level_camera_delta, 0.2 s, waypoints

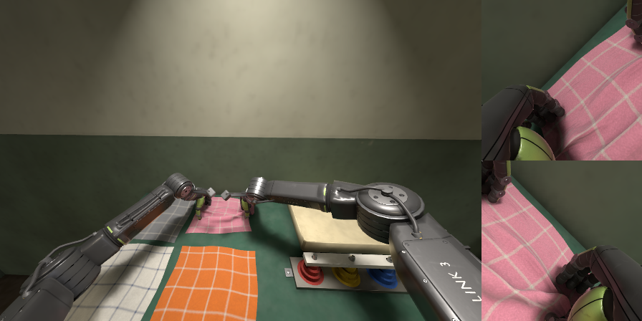R 20 492 513, -2 100 2, -17 -2 99, 39, tips 16 26 123, 21 79 126, 4 81 125, -12 82 122, -28 83 110. L -157 492 527, 1 100 0, -23 1 -97, 70, tips 15 -6 125, 21 -91 125, 4 -91 125, -13 -92 122, -28 -93 108. Base. Camera 1307, 0 44 90, 100 0 0

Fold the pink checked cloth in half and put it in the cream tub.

R500500500500500500541t499472501i500517499m500512500r500510500l500509499 L500500500500500500509t500508499i500498500m500498500r500499500l500499500 B500500500
